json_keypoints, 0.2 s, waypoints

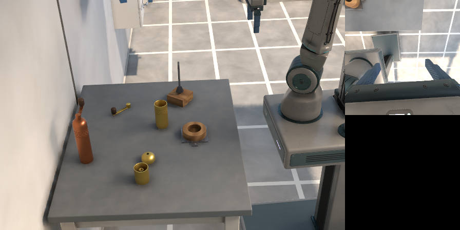R 189 -281 325, 0 0 -100, 0 -100 0, 110. Base. Camera 598 1477 1175, -3 -81 -58, -100 8 -5
{"arm": {"points": [188.8, -280.8, 444.9, 188.8, -215.8, 324.9, 188.8, -345.8, 324.9]}, "base": [0.0, 0.0, 0.000]}

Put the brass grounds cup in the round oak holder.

{"arm": {"points": [203.5, -265.8, 438.4, 202.8, -217.8, 318.4, 204.1, -313.8, 318.4]}}
